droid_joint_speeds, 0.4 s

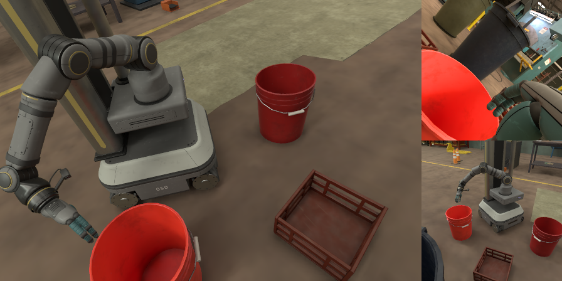R joints 119 58 -16 78 82 73 -131, -120 -481 350, 26 -26 -93, 66 -66 37, 48, tips 13 10 105, 18 70 105, 3 70 105. Torso joints 44. Camera 224 -796 886, 1 71 -71, 98 -16 -15

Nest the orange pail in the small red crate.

[0.05, 0.30, 0.06, -0.15, 0.07, -0.07, -0.16, 0.58, 0.000, 0.009, -0.001, 0.000, -0.013, 0.000, 0.000, -0.013, 0.000, 0.000]
